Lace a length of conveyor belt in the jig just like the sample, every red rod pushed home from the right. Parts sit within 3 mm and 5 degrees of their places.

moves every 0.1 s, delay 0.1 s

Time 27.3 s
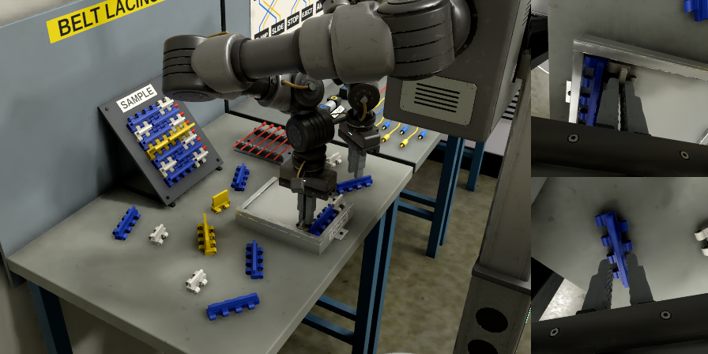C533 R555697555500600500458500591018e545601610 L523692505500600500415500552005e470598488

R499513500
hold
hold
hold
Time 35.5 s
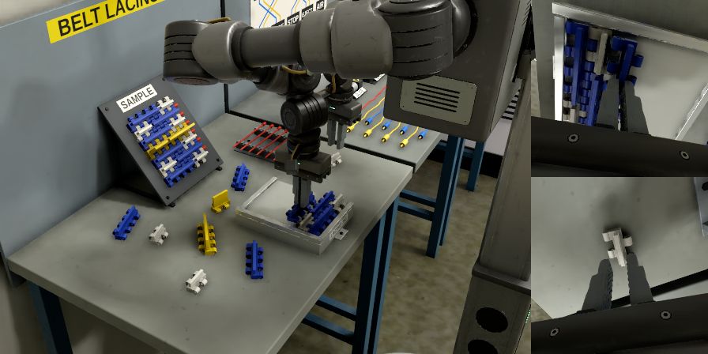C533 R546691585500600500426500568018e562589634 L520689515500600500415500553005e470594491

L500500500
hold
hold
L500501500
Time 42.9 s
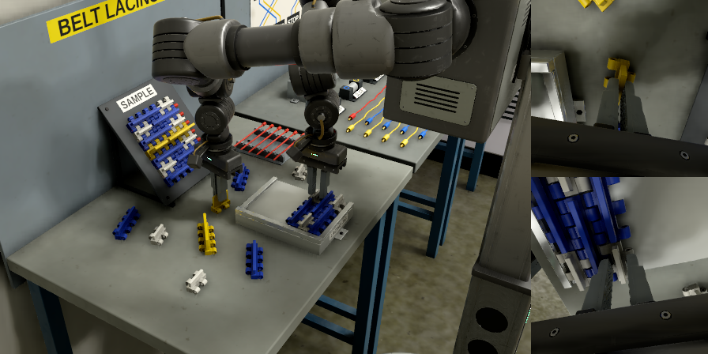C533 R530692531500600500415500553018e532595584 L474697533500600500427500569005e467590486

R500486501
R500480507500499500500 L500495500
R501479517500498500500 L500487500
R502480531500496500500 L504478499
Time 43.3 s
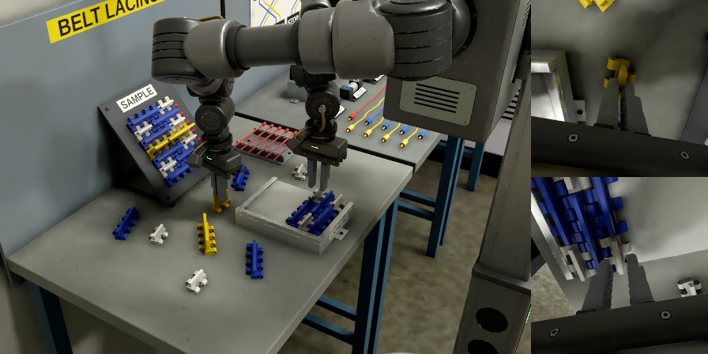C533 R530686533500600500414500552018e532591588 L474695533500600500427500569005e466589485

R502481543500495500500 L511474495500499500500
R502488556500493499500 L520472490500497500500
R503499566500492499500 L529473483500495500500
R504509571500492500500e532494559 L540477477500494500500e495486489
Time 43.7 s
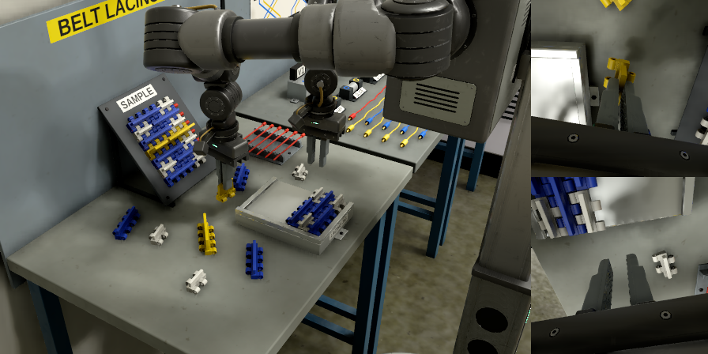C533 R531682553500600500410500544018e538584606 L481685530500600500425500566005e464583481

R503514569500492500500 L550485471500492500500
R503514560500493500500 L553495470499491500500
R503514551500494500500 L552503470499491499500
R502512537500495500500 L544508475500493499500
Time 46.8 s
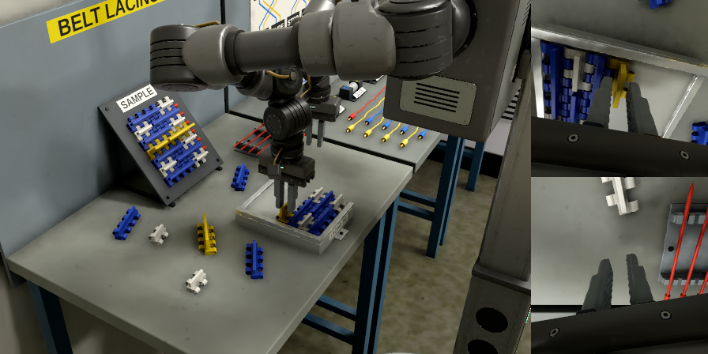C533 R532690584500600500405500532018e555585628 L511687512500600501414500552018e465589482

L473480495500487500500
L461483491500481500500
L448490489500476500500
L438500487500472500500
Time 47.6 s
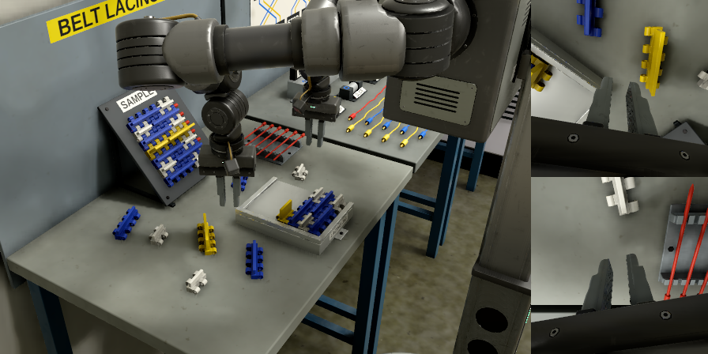C533 R532690584500600500405500532018e555585628 L477684505500600500400500499018e459582455

L477515495500489500500e501509493
L489513498
L496509500500498501500
hold
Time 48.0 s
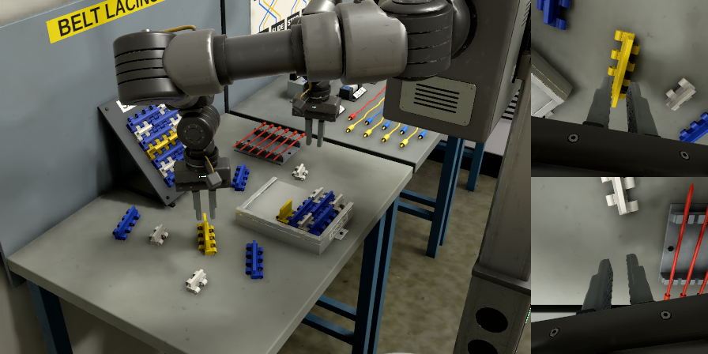C533 R532690584500600500405500532018e555585628 L469689503501600500401501486018e459586454

R500500500 L500501501
hold
hold
L500506499
L500513499
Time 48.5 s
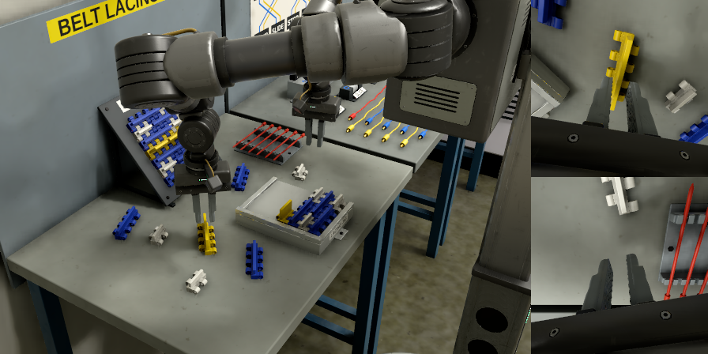C533 R532690584500600500405500532018e555585628 L469690503500600500401500485018e459586454

L501518499
L501518499
L500512499
hold
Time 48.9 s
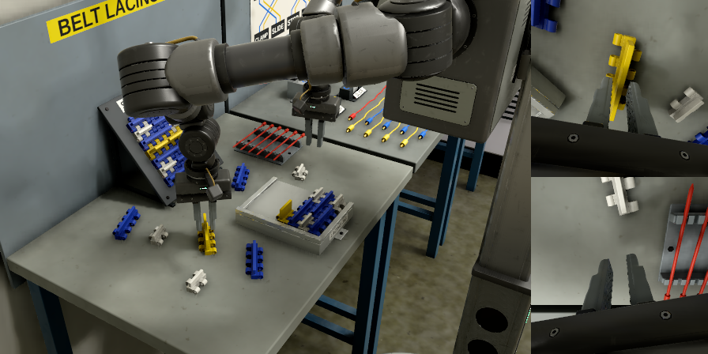C533 R532690584500600500405500532018e555585628 L469697503500600500401500485018e460591455

hold
hold
L500499500500501500482
hold
hold
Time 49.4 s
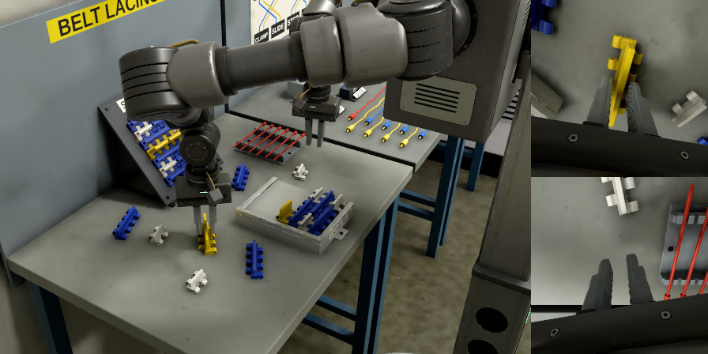C533 R532690584500600500405500532018e555585628 L469697503500600500401500486018e460591454

hold
hold
hold
L500495500
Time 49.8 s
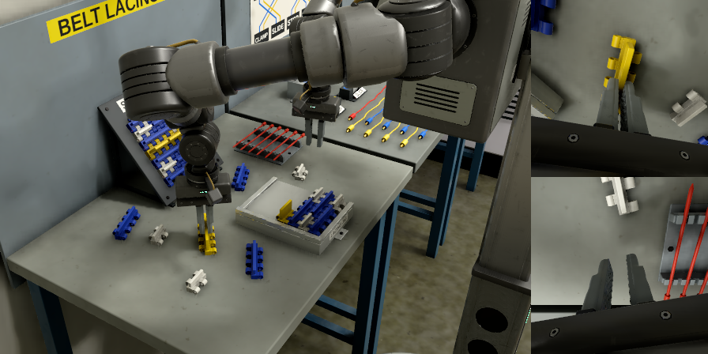C533 R532690584500600500405500532018e555585628 L469697503500600500401500486005e460591454

L500486500
L504477502500501500500
L513471506500504500500
L524469511500509500500e498480514
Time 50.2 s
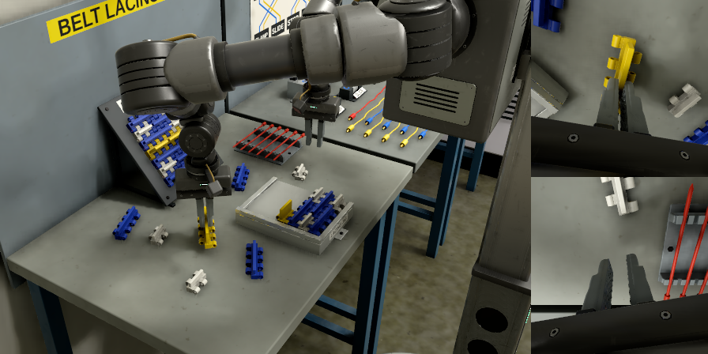C533 R532690584500600500405500532018e555585628 L471690503500600500401500488005e459586454

L535467517500513500500
L545470523499517500500
L557477528499521500500
L565485531499524500500
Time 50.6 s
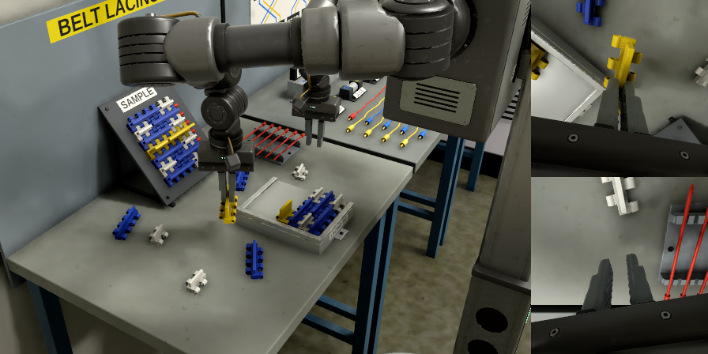C533 R532690584500600500405500532018e555585628 L487679512499600500400499509005e460580466

L567489533500525499500e517498566
L564493531500525499500e522498567
L556497527500522499500e526503560
L546505521500517500500e524509548
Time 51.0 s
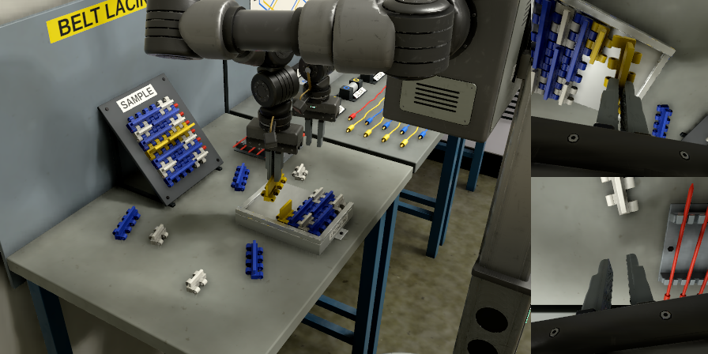C533 R532690584500600500405500532018e555585628 L511676524500600500408500540005e467580491

L535512516500513500500e521516535
L523518511500509500500e516518523
L512520506
L504519502
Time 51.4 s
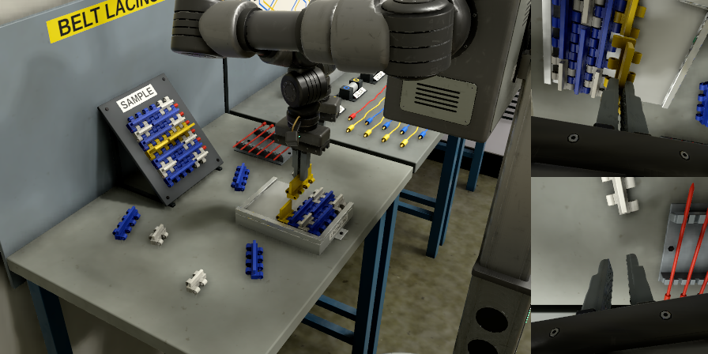C533 R532690584500600500405500532018e555585628 L521681529499600499415500552005e474586502

L502518500
L499511499
L499504499
L500501500
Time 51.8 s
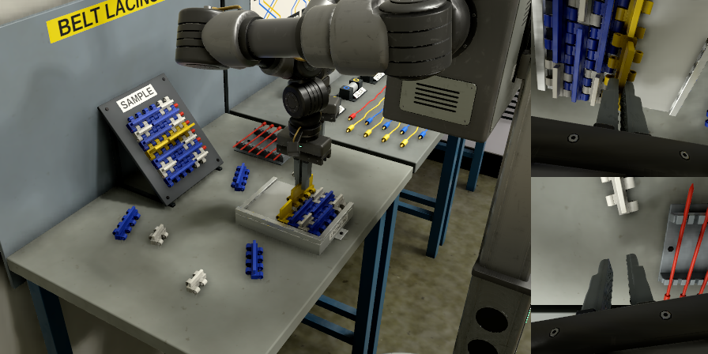C533 R532690584500600500405500532018e555585628 L521686529500600500415500552005e475590501

hold
L500500500500501500500
hold
hold
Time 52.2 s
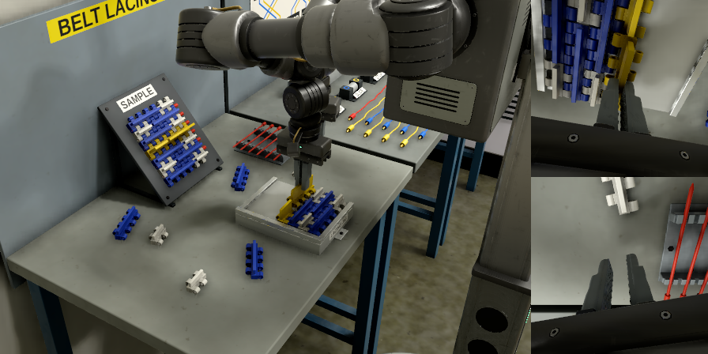C533 R532690584500600500405500532018e555585628 L521686529500600500415500553005e474591501

L501499500505500497500
L501499501509500495500
L500500500508499495500
hold
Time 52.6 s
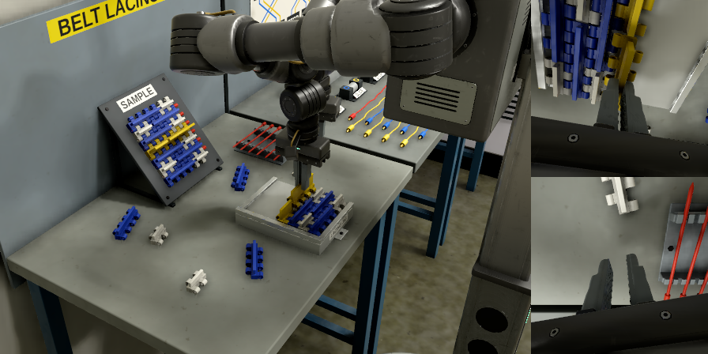C533 R532690584500600500405500532018e555585628 L521686529504600508415500552005e471592494

hold
hold
hold
hold
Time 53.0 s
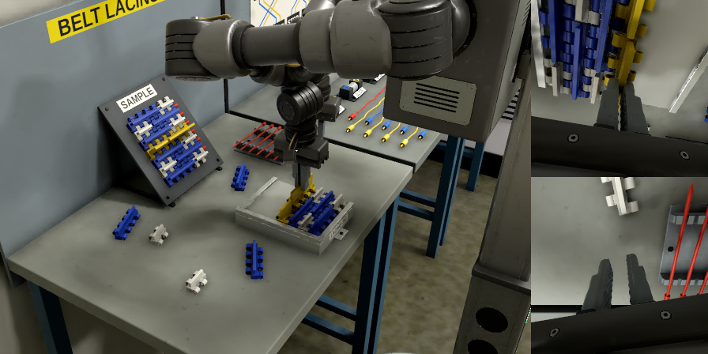C533 R532690584500600500405500532018e555585628 L521686529505600508415500552005e471592493

L500502499
L500505499
L501507499
L501507500
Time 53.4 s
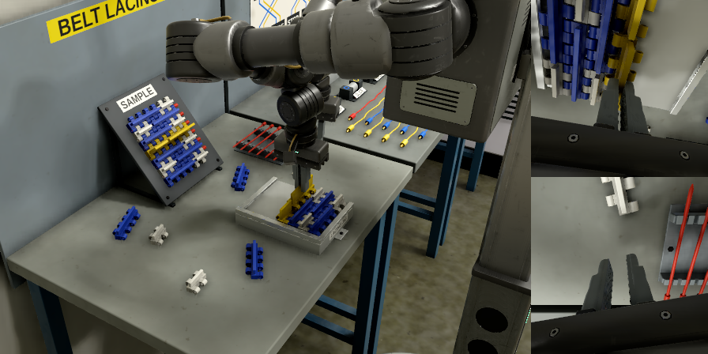C533 R532690584500600500405500532018e555585628 L521688529505600508415500552005e471594493

L502505500
L502503499
hold
hold
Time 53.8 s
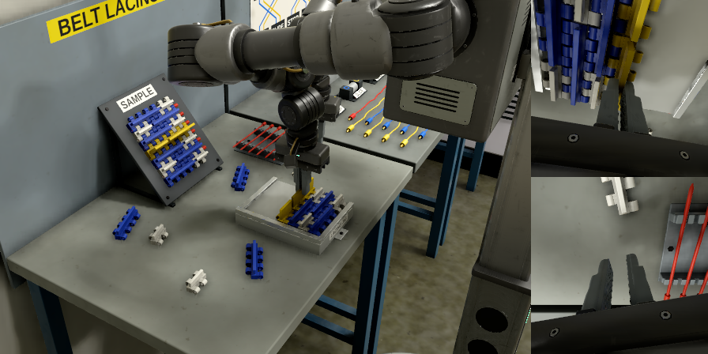C533 R532690584500600500405500532018e555585628 L522689529505600508415500552005e471595493

hold
hold
L500500500500500500513
hold
hold
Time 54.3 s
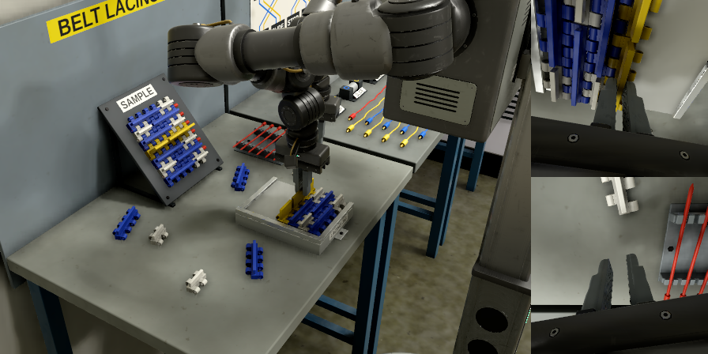C533 R532690584500600500405500532018e555585628 L522689529505600508415500552018e471595493

hold
L500495500
L500487499
L497480495500499500500
L493478487499496500500
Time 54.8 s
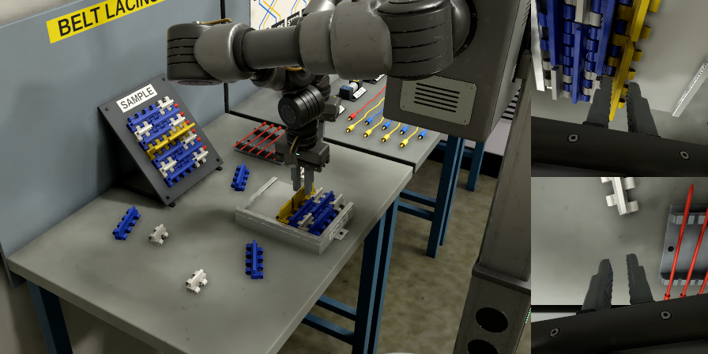C533 R532690584500600500405500532018e555585628 L522687528505600508415500552018e470592493

L486479478499492501500e488480484
L479482467498488501500e485478475
L473489457497484501500e481484461
L467498447497480501500e480493445
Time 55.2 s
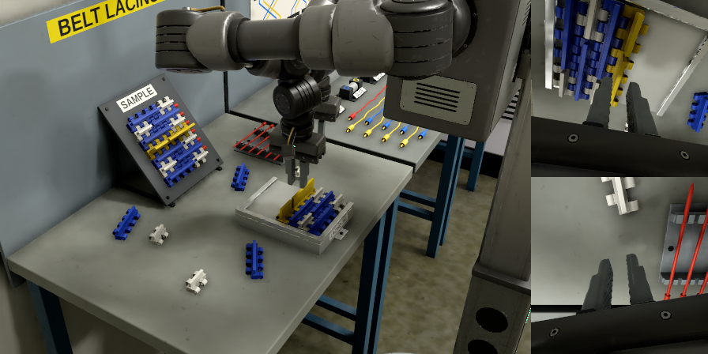C533 R532690584500600500405500532018e555585628 L516679519503600507409500541018e465584484

L465507443496479501500
L465512443496479501500
L469516448496481501500
L474519456497484500500
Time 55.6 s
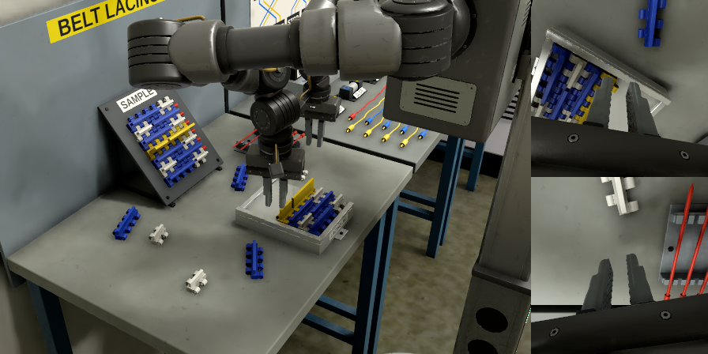C533 R532690584500600500405500532018e555585628 L503681498501600503401500515018e459586458

L480519467498488500500
L486518478499491500500
L492516487499495501500
L496514494e502506496
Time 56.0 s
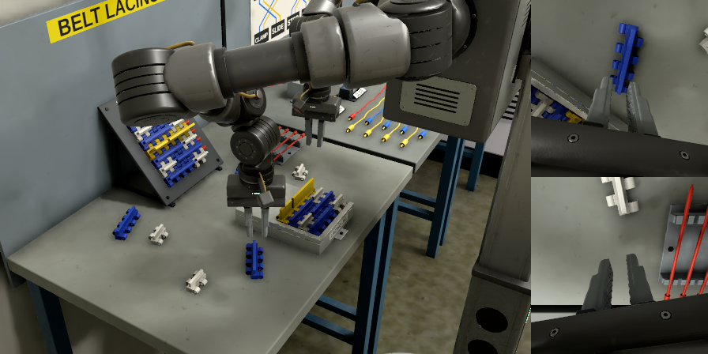C533 R532690584500600500405500532018e555585628 L496689485500600501400500499018e460590444

L499509499e501504501
L500504501500500500500
hold
hold
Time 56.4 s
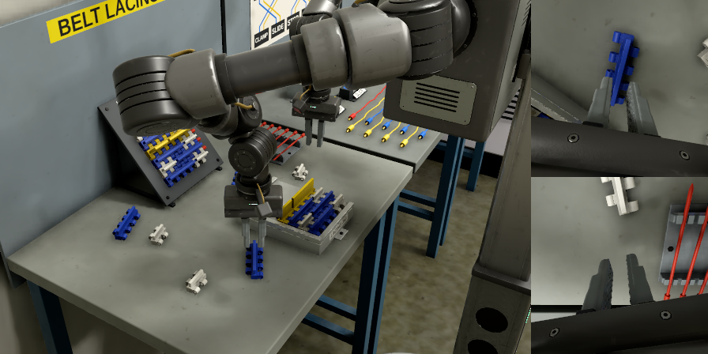C533 R532690584500600500405500532018e555585628 L495692485500600500400500499018e461591444

L500507499
L500515499
L500521499
L500519500
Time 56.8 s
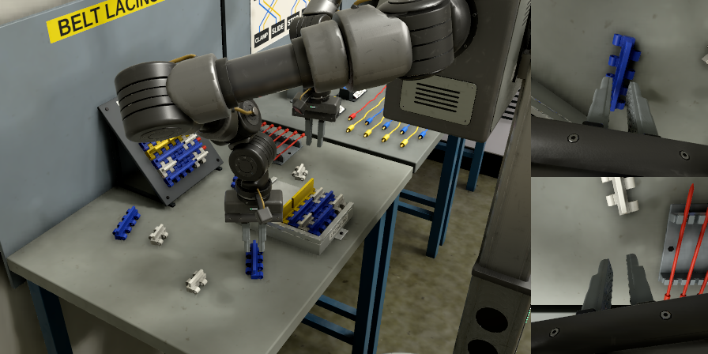C533 R532690584500600500405500532018e555585628 L495696484500600500400500498018e461595444

L500512499
hold
L500500500
hold
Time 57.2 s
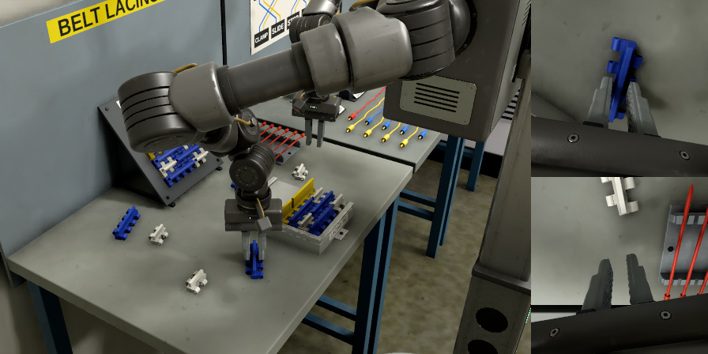C533 R532690584500600500405500532018e555585628 L495700484500600500400500499018e462597443

hold
L500500500500500500482
hold
hold
hold
